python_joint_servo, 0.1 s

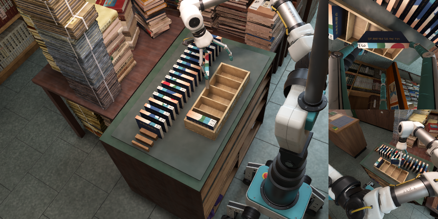R joints 122 44 -113 94 -67 102 -41, 472 -215 249, -27 -15 -95, -2 -99 16, 153, tips 0 -89 200, 75 45 200, -64 37 203. Torso joints 275. Base. Camera -18 717 1397, 40 -42 -81, -84 -52 -15
arm.servo_j([2.132, 0.764, -1.967, 1.646, -1.165, 1.782, -0.724])
arm.gripper.move(0.153)
arm.move_thumb(0.000, -0.089, 0.200)
arm.move_index(0.075, 0.045, 0.200)
arm.move_middle(-0.064, 0.037, 0.203)
torso.move(0.275)
base.move(0.000, 0.000, 0.000)

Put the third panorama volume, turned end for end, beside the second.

arm.servo_j([2.128, 0.635, -1.911, 1.750, -1.189, 1.763, -0.918])
arm.gripper.move(0.138)
arm.move_thumb(0.000, -0.080, 0.202)
arm.move_index(0.065, 0.035, 0.203)
